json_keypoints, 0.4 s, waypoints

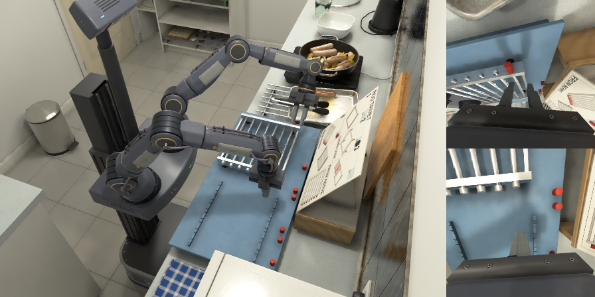R 548 -65 117, 0 0 -100, 100 0 0, 0. L 562 312 135, -2 -68 -74, 96 -22 18, 27. Base. Camera 744 -814 1164, -29 62 -73, 92 38 -5
{"right": {"points": [548.1, -65.0, 237.3, 538.1, -65.1, 117.3, 558.1, -65.1, 117.3]}, "left": {"points": [564.9, 393.3, 222.8, 585.0, 306.8, 138.8, 539.8, 317.3, 130.4]}, "base": [0.0, 0.0, 0.000]}

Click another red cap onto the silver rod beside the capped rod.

{"right": {"points": [548.2, -64.8, 237.2, 538.2, -65.0, 117.2, 558.2, -64.9, 117.2]}, "left": {"points": [577.3, 316.9, 246.0, 601.3, 252.4, 144.9, 563.2, 276.5, 131.4]}}
